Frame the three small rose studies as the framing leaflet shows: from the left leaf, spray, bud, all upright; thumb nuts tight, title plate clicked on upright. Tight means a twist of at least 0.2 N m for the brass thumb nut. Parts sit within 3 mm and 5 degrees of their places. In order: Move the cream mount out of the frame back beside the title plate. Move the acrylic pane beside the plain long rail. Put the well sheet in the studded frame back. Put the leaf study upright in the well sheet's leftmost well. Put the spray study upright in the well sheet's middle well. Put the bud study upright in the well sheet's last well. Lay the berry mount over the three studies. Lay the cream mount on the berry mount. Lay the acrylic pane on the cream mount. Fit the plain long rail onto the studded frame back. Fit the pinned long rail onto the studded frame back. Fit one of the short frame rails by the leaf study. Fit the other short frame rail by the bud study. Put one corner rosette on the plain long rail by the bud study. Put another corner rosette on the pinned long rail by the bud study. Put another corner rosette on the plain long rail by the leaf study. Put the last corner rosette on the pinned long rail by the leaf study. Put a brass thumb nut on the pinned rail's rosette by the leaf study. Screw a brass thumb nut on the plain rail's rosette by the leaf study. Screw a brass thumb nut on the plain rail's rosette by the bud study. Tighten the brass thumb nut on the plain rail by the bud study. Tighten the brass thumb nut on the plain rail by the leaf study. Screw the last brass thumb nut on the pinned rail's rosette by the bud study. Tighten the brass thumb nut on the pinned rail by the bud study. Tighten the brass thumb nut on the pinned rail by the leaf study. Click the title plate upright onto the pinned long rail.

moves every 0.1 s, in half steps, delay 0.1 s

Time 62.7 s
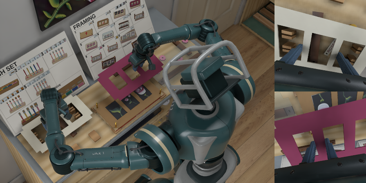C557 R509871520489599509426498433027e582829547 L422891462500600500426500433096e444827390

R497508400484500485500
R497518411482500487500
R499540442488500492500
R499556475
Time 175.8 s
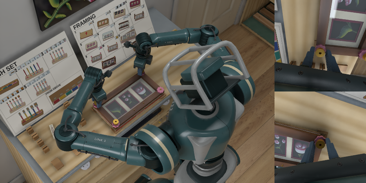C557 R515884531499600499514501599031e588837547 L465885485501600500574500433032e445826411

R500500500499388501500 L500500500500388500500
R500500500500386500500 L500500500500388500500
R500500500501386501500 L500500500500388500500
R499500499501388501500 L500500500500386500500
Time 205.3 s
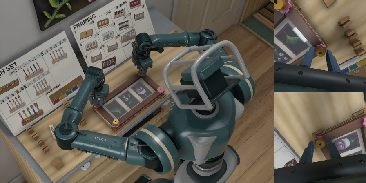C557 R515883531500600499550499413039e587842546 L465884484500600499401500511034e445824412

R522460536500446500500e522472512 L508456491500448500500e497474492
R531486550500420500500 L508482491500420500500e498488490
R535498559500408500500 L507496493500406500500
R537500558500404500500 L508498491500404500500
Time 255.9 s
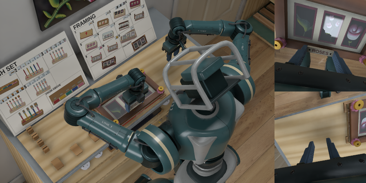C557 R550870541500600499425499434034e623830548 L511884482500600500575500566071e454814434

L513504504
hold
hold
L501506499
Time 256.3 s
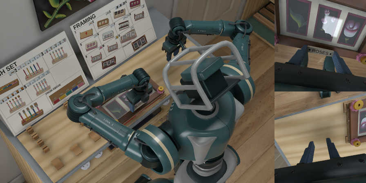C557 R550870541500600499425499434034e623830548 L512885482501600500575499567071e455815435

L504512498499500501500
L503514500
L500510500
L499510499
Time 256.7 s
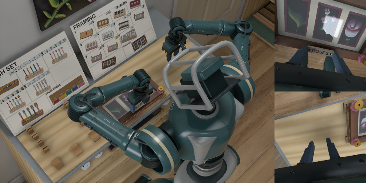C557 R550870541500600499425499434034e624830548 L513887482500600500574500567071e455816436

L500510500
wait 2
L500510500
L500514500
L500520500
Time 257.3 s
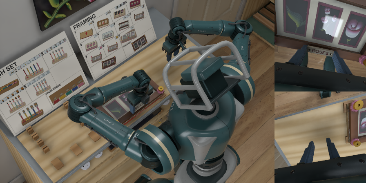C557 R551870540500600499425499434034e624830548 L513888482500600500575500567071e455817436

L500524500
hold
hold
L500516500
L500508500
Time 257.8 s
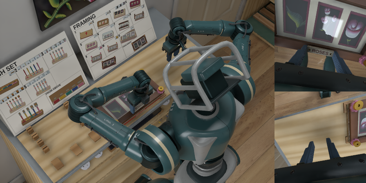C557 R551870540500600499425499434034e624830548 L513888482500600500574500567071e455817436

L500502500
L500496500
L500494500
hold
hold
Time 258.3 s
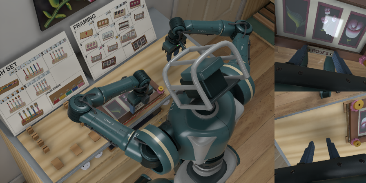C557 R550870541500600499425499434034e624830548 L513888482500600500575500567071e455817436

L500494500500500500510
hold
hold
L500502497
hold
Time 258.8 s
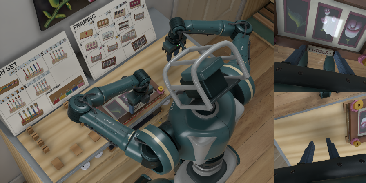C557 R550870541500600499425499434034e623830548 L513887482500600500575500567081e455816436

hold
L499484499500502500500
L493452496500508500500
L477444490500530500500
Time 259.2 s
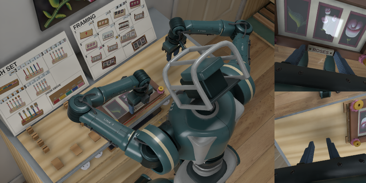C557 R550870541500600499425499434034e624830548 L512885482500600500575500566081e454814435

L458462478500562500500
L445482469500584500500
L438492468500592500500e474500436
L438494468499592501500e476496432
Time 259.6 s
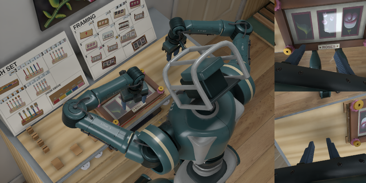C557 R550870541500600499425499434034e624830548 L503877477500600500597500524081e449812422

L438494468499592501500
L439492466499592501500
L438492468500592500500
L438492468500594500500
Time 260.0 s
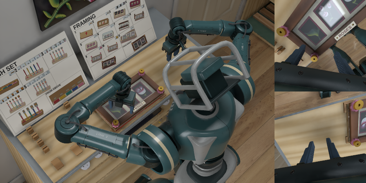C557 R550870541500600499425499434034e624830548 L489876470500600500590500457081e445813407

L438492468499594501500e493502434
L439492466499592501500e497498435
L438494468499592501500
L438494468500594500500
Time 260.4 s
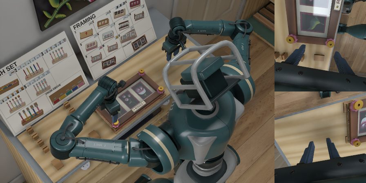C557 R550870541500600499425499434034e624830548 L476874463500600500543500410081e444814393

L438492468500594500500
L439492466499592501500
L439492466499592501500
L438492468499592501500e509500454
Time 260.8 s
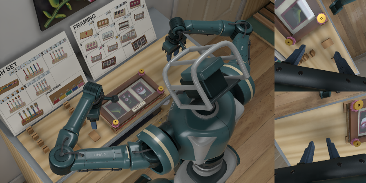C557 R550870541500600499425499434034e624830548 L463873455500600500476500403081e445817381

L438494468500594500500
L452494475500574500500
L477498487499536501500
hold
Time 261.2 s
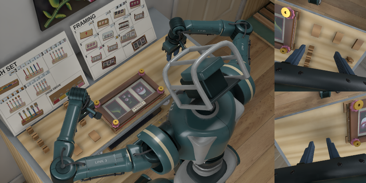C557 R550870540500600499425499434034e624830548 L451871450501600501427501432081e447817374

hold
L501500501500500500500
L500500500
hold
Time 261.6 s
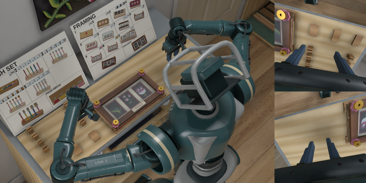C557 R550870541500600499425499434034e624830548 L451871450500600500426500433081e447817374

hold
hold
hold
hold
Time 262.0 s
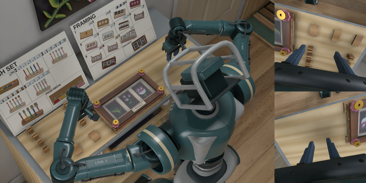C557 R550870541500600499425499434034e624830548 L451871450500600500426500433081e447817374

hold
hold
hold
hold
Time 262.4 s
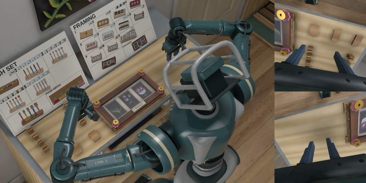C557 R550870541500600499425499434034e624830548 L451871450500600500426500433081e447817374

done
